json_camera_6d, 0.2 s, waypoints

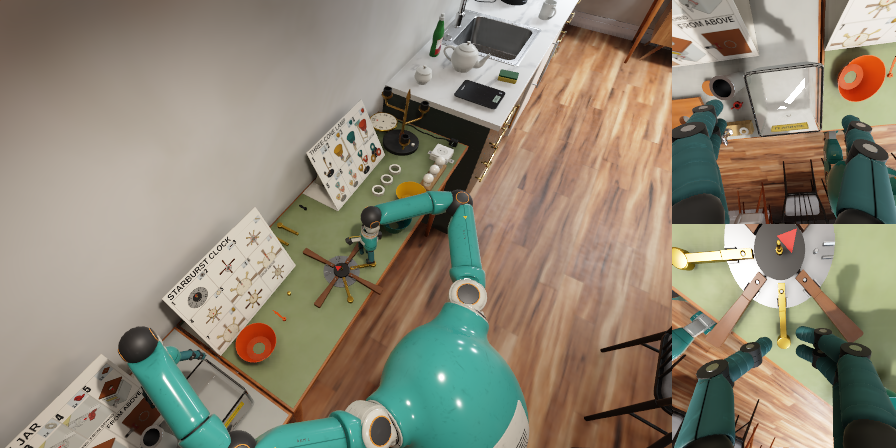R 114 119 1443, -1 60 80, -24 -77 58, 26, tips 0 -22 145, 12 21 146, -12 21 146. L -402 387 970, 0 60 80, 68 -59 44, 126, tips 0 75 145, 12 -74 147, -12 -74 147. Base. Camera 1298, 0 -60 -80
{"right": {"position": [0.114, 0.119, 1.443], "rotation": [-0.970, 0.191, -0.153, -0.244, -0.774, 0.584], "gripper": 0.026, "thumb": [0.000, -0.022, 0.145], "index": [0.012, 0.021, 0.146], "middle": [-0.012, 0.021, 0.146]}, "left": {"position": [-0.402, 0.387, 0.970], "rotation": [-0.734, -0.541, 0.410, 0.679, -0.586, 0.443], "gripper": 0.126, "thumb": [0.000, 0.075, 0.145], "index": [0.012, -0.074, 0.147], "middle": [-0.012, -0.074, 0.147]}, "base": [0.000, 0.000, 0.000]}

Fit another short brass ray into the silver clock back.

{"right": {"position": [0.114, 0.119, 1.443], "rotation": [-0.970, 0.191, -0.153, -0.244, -0.774, 0.584], "gripper": 0.026, "thumb": [0.000, -0.022, 0.145], "index": [0.012, 0.021, 0.146], "middle": [-0.012, 0.021, 0.146]}, "left": {"position": [-0.402, 0.387, 0.970], "rotation": [-0.734, -0.541, 0.411, 0.679, -0.586, 0.443], "gripper": 0.126, "thumb": [0.000, 0.075, 0.145], "index": [0.012, -0.074, 0.147], "middle": [-0.012, -0.074, 0.147]}, "base": [0.008, -0.008, 0.032]}
